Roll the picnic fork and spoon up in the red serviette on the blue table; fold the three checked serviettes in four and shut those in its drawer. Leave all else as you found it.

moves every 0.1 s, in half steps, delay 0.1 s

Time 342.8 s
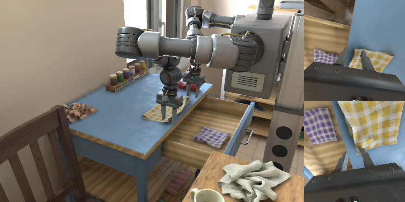C525 R554648581498600502413497550041e559550633 L517649517497600501413497550040e480551481

R519500489e495502495 L519498489
R521500489e495502493 L521500489
R521496489e495498491 L521498489
R511474492e499476496 L509474495
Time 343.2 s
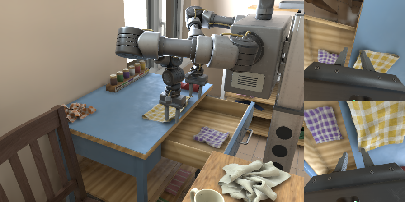C525 R558648579500600501413499550041e559550632 L522649515499600500413500550040e480551482

R500448500e509448503 L500448500e511418508
R485440510e518442511 L487440508e522384511
R469448519e523452521 L469446519e519406491
R457458525e524462523 L456454527e512444472
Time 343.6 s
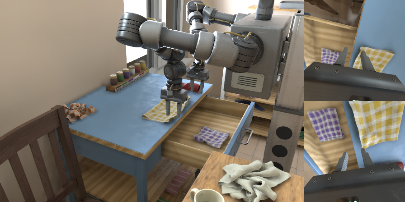C525 R558639579500600501413499550041e560541632 L522640515499600500413499550040e483536484

R451462526e523466521 L452458528e510460470
R451462526e521468517 L451458526
R454460527e519472515 L453458525
R467468521e514476510 L463466522
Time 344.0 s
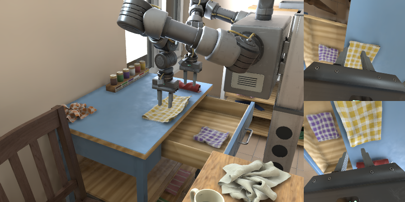C525 R549630584500600501413500550041e565534636 L512631520500600500413500550040e485526478

R483486511 L483484511
hold
hold
L500500500
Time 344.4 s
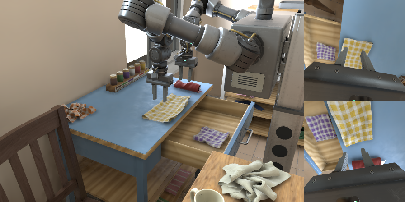C525 R544626587500600500413500550041e567531637 L507626523500600500413500550040e486523476

hold
hold
R502500500
hold
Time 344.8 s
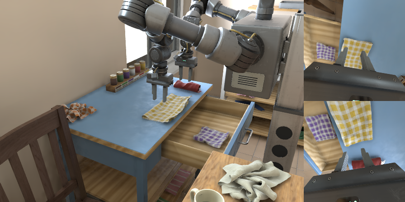C525 R544626587500600501413499550041e567531637 L507626523499600500413500550040e486523477

R502498500
hold
hold
R506496515498500500492 L498506500500516500492
R511494533 L498512500500530500500
